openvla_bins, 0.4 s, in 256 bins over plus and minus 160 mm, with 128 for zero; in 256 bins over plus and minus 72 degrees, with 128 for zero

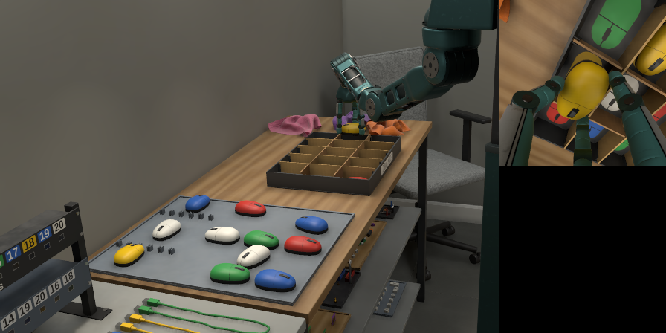R 352 -143 2202, 11 91 40, -41 41 -82, 67, tips 0 -34 160, 39 22 164, -39 23 164. Base. Camera 701, -7 -94 -32

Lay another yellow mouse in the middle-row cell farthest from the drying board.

129 139 132 128 127 129 89 128 125 129 128 128 128 127 128 128 128 128 128
